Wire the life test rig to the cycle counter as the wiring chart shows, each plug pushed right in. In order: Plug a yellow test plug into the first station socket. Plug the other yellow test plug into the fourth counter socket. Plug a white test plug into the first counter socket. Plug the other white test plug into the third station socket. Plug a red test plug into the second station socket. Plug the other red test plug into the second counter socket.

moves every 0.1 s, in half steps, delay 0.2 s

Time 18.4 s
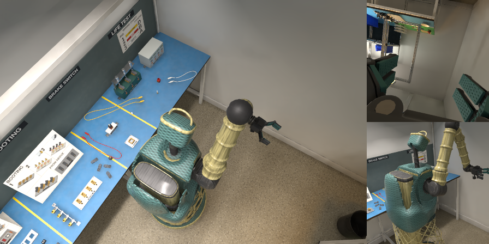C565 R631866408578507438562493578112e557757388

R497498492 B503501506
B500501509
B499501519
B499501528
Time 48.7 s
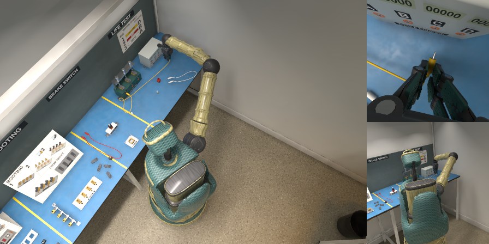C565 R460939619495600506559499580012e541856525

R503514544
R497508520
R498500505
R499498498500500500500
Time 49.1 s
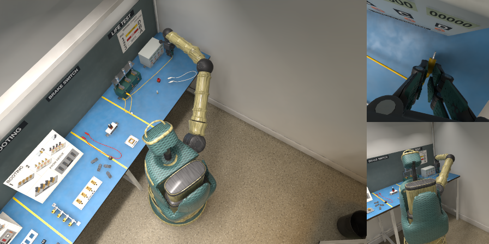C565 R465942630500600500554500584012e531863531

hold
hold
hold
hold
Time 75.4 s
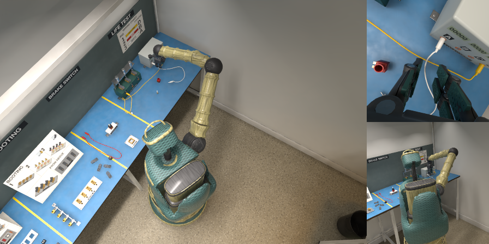C565 R445931593491596525533479592033e543841514

R540500458514472493504e563500468
R540500458502472489500e553508481
R542504459490472484504e541514491
R537506463481474483500e528518500
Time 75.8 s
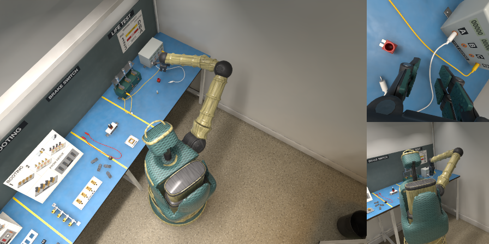C565 R454932584487592536513466593041e558839507

R534508464477476483500e518520504
R530512466475478484500e512522509
R531516467474478486500
R529518470474478488500
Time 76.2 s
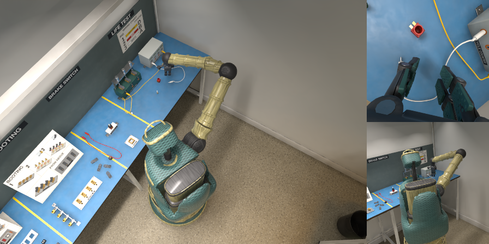C565 R462933577493597522491478597046e565843506

R529520470477478489500
R526524471482482492500
R521524477488488496500
R514516486
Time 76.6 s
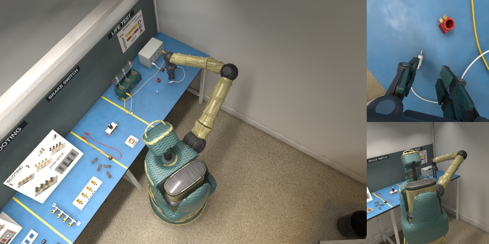C565 R468938570499600504474496597046e568848508

R504506494497498499500
hold
hold
R502516495500500500485
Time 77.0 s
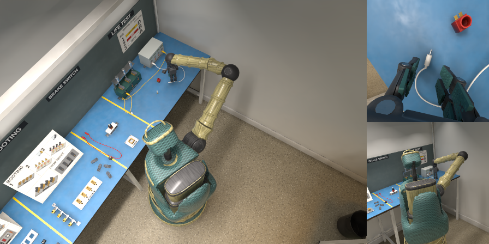C565 R471941568500600500470500595046e570850508

R504534494e503514509
R502544495499500498500e500518513
R501542497
R501532496
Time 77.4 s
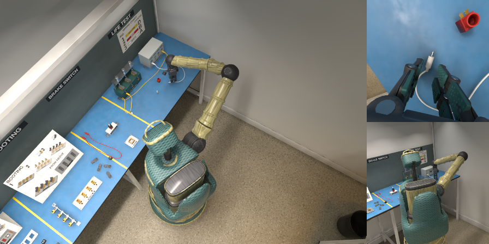C565 R471945567500600500470500595030e570851509

R499522498
R499510498
hold
hold
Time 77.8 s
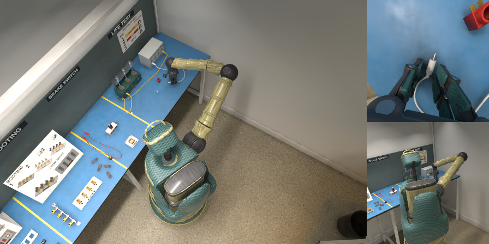C565 R471952567501600500470500595030e569853511

R500502500500500500469
hold
hold
R499500498
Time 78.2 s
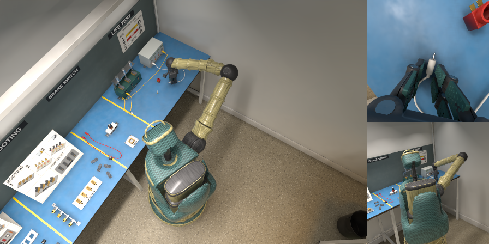C565 R471952567500600500470500595015e570853511

hold
hold
R499474498
R497446499
R493426498508508497500e497466480
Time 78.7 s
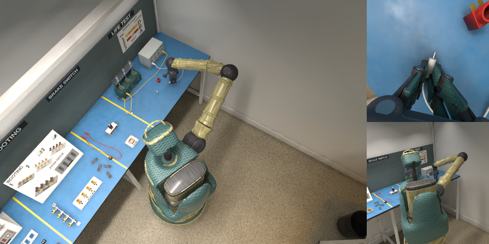C565 R471952567500600500470500595011e570854511

R486422497514518493500e482448475
R476432494522522490500e462434471
R467448491526524488500e447430472
R458466490526524490500
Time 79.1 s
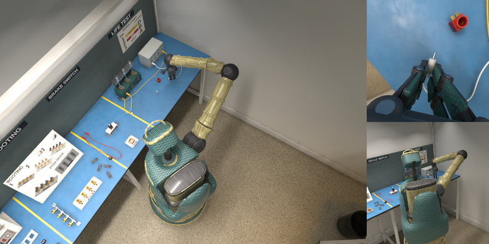C565 R470937566504600507478494597011e569846507

R450476493528524494500
R445486495529524498500
R441492496528526500500
R434500494519528506500e419464494
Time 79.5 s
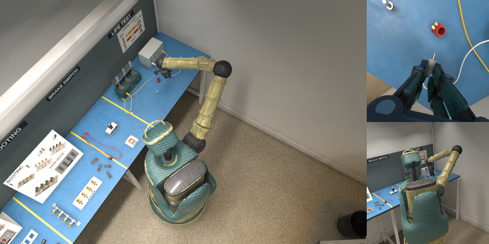C565 R460930565513596525495475597011e555832502

R427508493511528513500e430484507
R431514493498528518500e451502518
R439516490486526520500e468518529
R442516492480526520500e478528534
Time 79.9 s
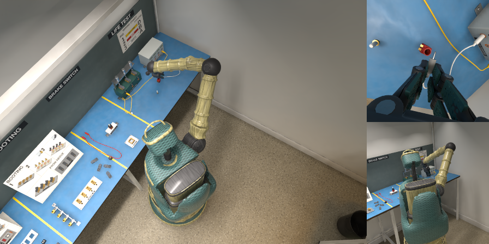C565 R446931563514593534517464592011e537823500

R446518492476524517500e481532535
R447520490476524515500e477532536
R446520486475524513500e474530535
R443520478476524511500e469526531
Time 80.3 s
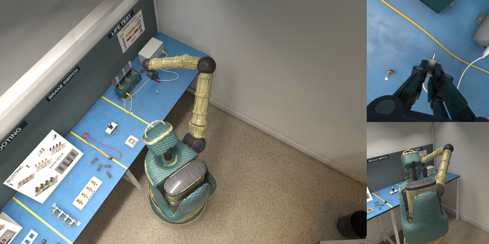C565 R433934561506598517538482591011e530828506

R442520475479522508500e462522525
R450522484489514504500
R461522497
R478514504
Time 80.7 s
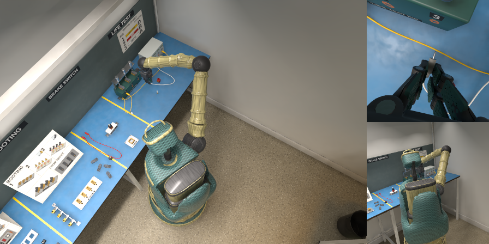C565 R421939557501600501554499584011e523833513

R492504503
hold
hold
hold
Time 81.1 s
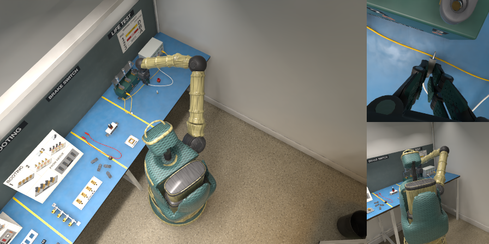C565 R417942558501600500555499584011e517835515

R484504504499500503500
R470506507
R466506511
R471502513
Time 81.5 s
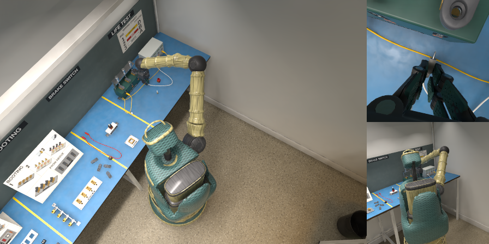C565 R415942558499600500555501584011e517835515

R479500512
R484500510
R483500511
R479502512e486510507
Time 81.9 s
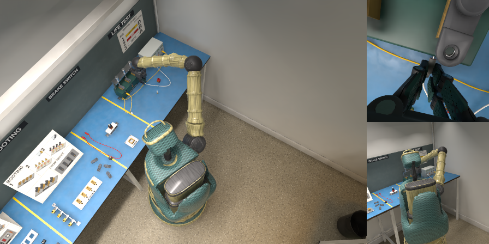C565 R410943561500600499554501584011e510837517

R481502511
R481502511
R484502510
hold
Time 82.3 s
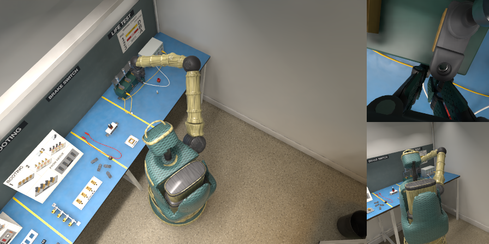C565 R407942562500600499554501584011e508838518

R484502510
R484500508
R486500507503500503500
R491500503
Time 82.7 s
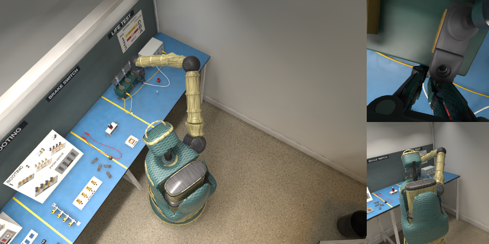C565 R407942562501600499554501584011e507839518

R496500501
R502500499
R501498497
R501498497
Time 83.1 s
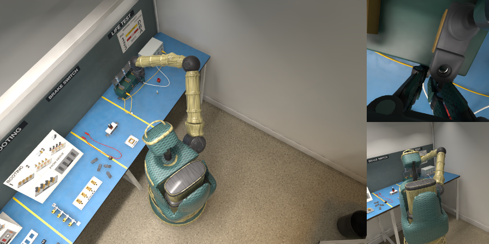C565 R407942562501600499554500584011e507838517

hold
R501498497
hold
R503498497500500500519
hold
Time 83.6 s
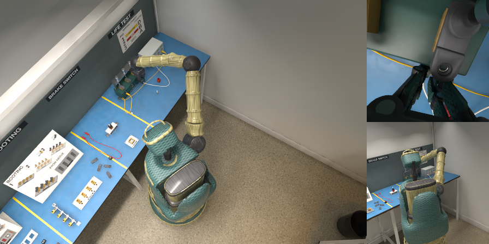C565 R407943562500600500554500584011e508838517

R499498498
hold
R497496499
R501474497
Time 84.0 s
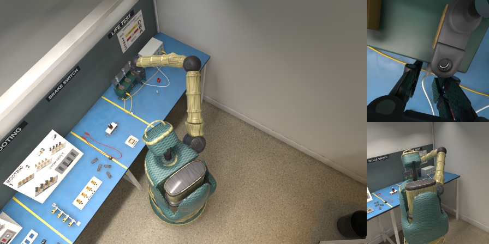C565 R407942562500600500554500584031e508838517

R504448492e516482486
R504434469507500502500e525464470
R499436445516500503500e524444451
R492452433527500505500e515432437
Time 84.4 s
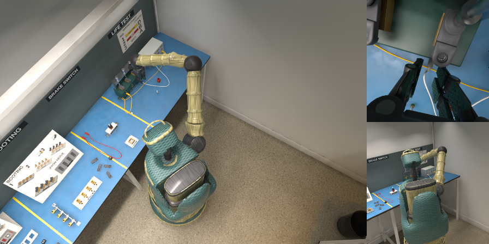C565 R408935561499600500554500584031e510836516

R485470435533498509500e502430429
R481482441536498510500e489430423
R479484442536498510500
R472484440535498513500
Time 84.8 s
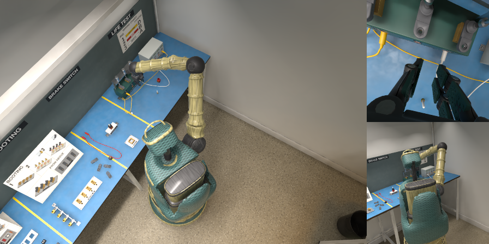C565 R406926547494598521554485583031e513822503

R469488443533498515500
R463490445534498517500e432436389
R457492446531498516500e418444381
R444494433523496517500e416458388
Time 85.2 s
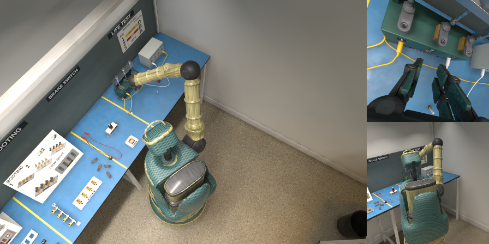C565 R400924535484588546556470577031e505807483

R434498424514496516500e424476409
R427500422506494515500e439488437
R423502424498494511505e451498465
R419502423493494511500e456504478
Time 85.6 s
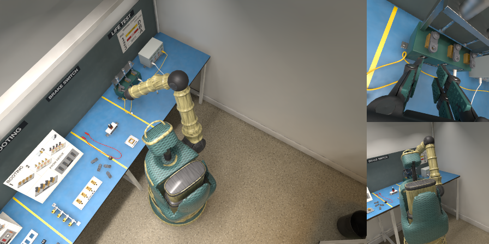C565 R387923520473577558558465574031e488798460

R417504424493494509508e455506482
R416506427493494509500e451508484
R416506428495494508500e450510484
R416508428495494508503e450512484
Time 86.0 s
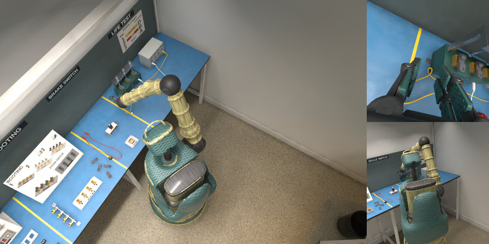C565 R369924504465577554557472577039e477798453

R416508428493494509506e450514484
R416512428493494509500e447516483
R417514430492494507500e453524511
R422514433484494497500e462536559
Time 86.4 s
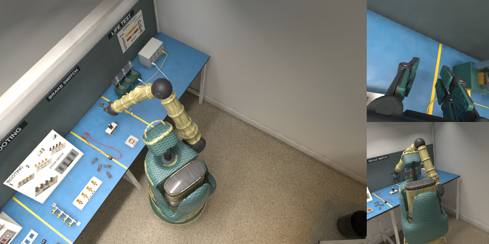C565 R351926488458577549555479581045e465801449

R430516436477494489500e466550593
R440516445474496482500e466560604
R448516451472496476500
R454516455471496474500
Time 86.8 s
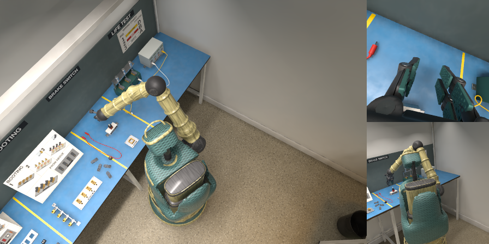C565 R335929474460584537552487584045e456808458

R456518456471498474500
R456520454473498474500e437578549
R455522453475498473500e430580536
R452526451477498472500e423580517
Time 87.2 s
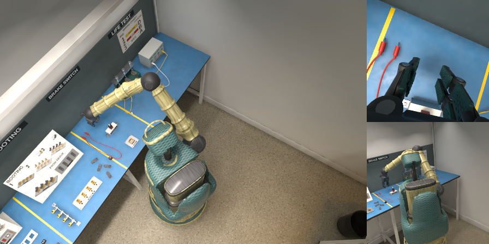C565 R325932464478596518549495587045e446823475

R452528451480498473500e420576502
R458528454485500482500e433560491
R467522463493500492500e454538485
R484512480
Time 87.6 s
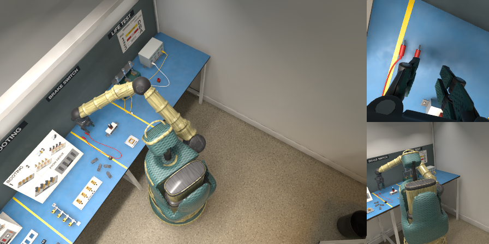C565 R315938454497600502547500588045e429840480

R495504493500500500500
hold
hold
hold
hold
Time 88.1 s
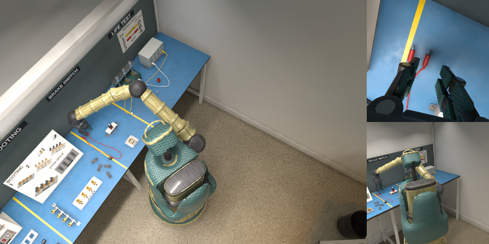C565 R312940450500600500547500588045e423845478

R501500502
hold
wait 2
R498518494500502500477
R498536488499504498500
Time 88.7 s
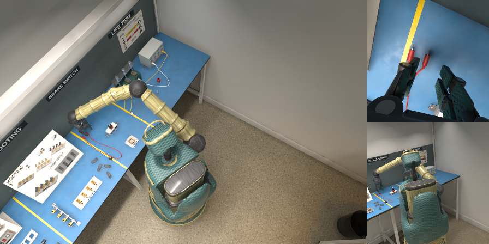C565 R312940450499600500547500588045e423845478

R498546488499504498500
R498544490500504500500
R500536494
R499526498
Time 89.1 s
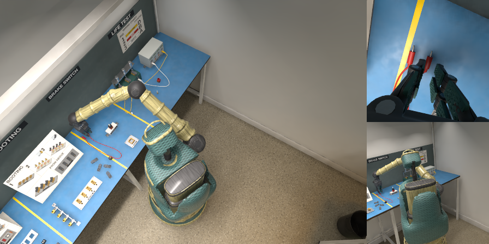C565 R312947448500600500549500587022e421847477

R500514500e498510505
R501510502500500500478e499506504
Re499504503
R501508502
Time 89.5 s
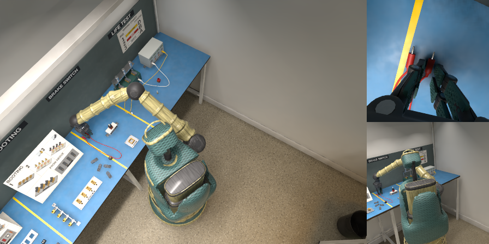C565 R311952447500600499550500587022e419849477

hold
hold
hold
R501482504
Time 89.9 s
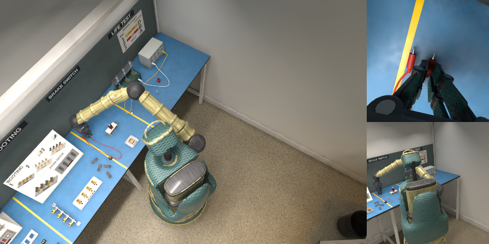C565 R311952447500600499550501587012e419850477

R501450504
R496416501503500503500e523464492
R491396499503500508500e527460492
R485390499503500514500e535452491
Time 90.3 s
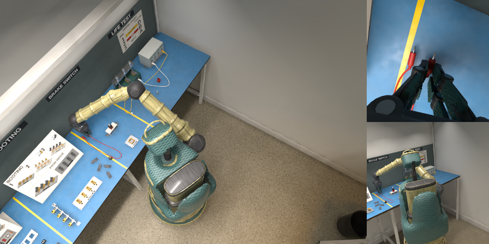C565 R311945448500600500550500587012e420847476

R483388500504500522500e544446492
R481386501504500528500e551444494
R480388499504500533500e555444493
R478388499504500533500e554446491
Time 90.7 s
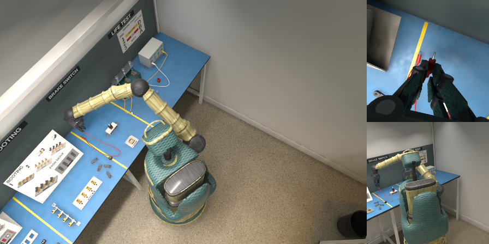C565 R308921448487599503550504587012e428837474

R480388499504500533500e552450490
R481388501504500533500e552454490
R482388502504500535500e549456488
R483388506506502534500e550460490
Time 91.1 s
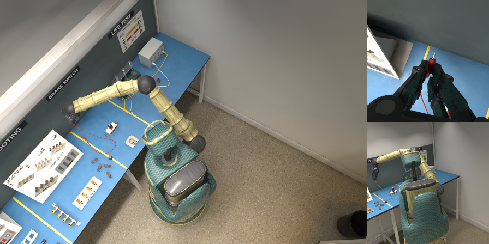C565 R304897447464593505547513587012e439826472

R486388509505502532500
R492390520505500526500
R498392530505500519500e539476501
R508400544504502511500e533486509
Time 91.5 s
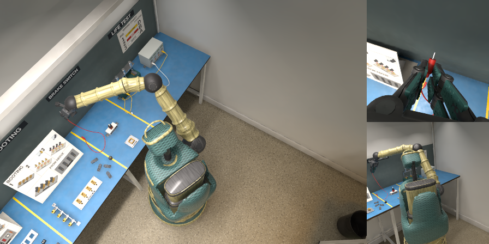C565 R301872449443582509544521587012e449817470

R516408560506504504500e530490512
R527426573507502502500e534494517
R537442584508504499500e541494523
R547462594508504499500e545496530
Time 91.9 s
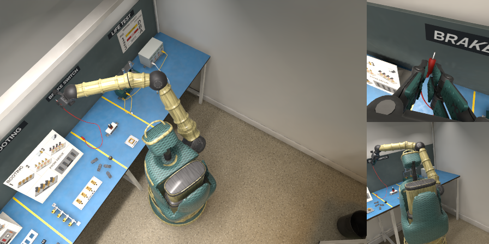C565 R303851460438577513544521588012e457813471

R550478597509504497500e550498533
R555492597509504497500e550500533
R557498596509504497500e552498532
R562502594509506497500e554500531
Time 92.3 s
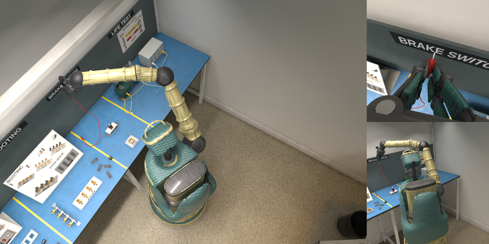C565 R313844480439577519546514588012e467813477

R565502591509506495500e556500531
R568502588509504495500e559502527
R571502585509504495500e561500527
R577502583509504495500e564502523
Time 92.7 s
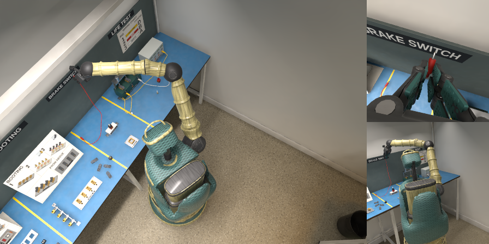C565 R327844500442577526549508587012e479813484

R580500579509504495500e568502522
R584500573509506495500e569502519
R587500568509506495500e570502517
R590502565508504493500e573504514
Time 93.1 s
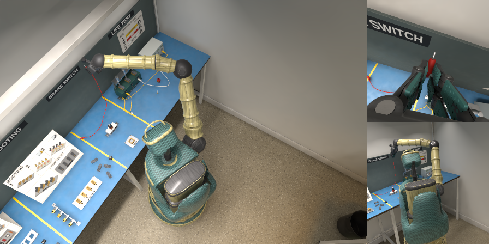C565 R344845518445576533552500586012e493813490

R595504561508504493500e576504510
R597512556508504493500e578506510
R595524550508504493500e576510509
R591542545505504492500e574514509
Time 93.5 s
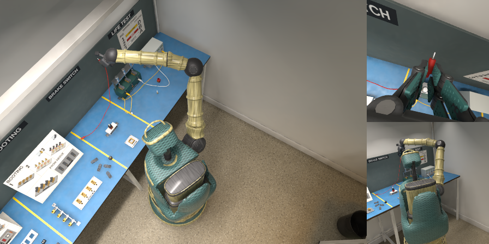C565 R364846532449576540554493584012e510814494

R584558537503504490500e568516511
R576572527500504487500e554518514
R566584518494504485500e538522518
R557596511486504480500e523524523
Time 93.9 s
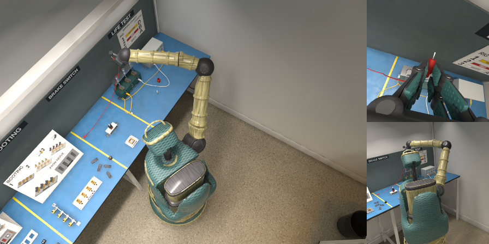C565 R383856542454577544556487582012e526817496

R549602506480502475500e506526528
R540608500478502474500e494526530
R535606496477502477500e488526530
R531606491475500477500e482528532
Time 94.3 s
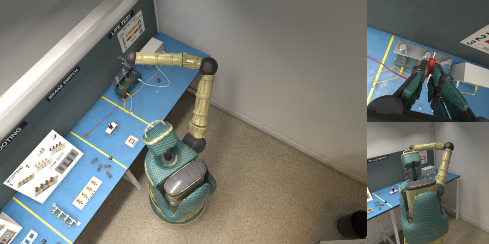C565 R395877544468588536556487582012e532822501

R527608488475500477500e476530534
R524612489475500477500e471534538
R524610489475502477500e469536537
R522608490477502479500e469538537
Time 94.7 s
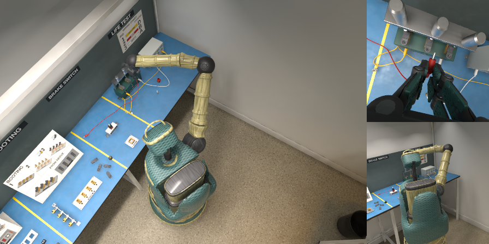C565 R402901542483597519554493584012e529828508

R520608491480500482500e471538536
R517606494484500487500e476538534
R512602498491500493500e481536528
R501580504e480528522
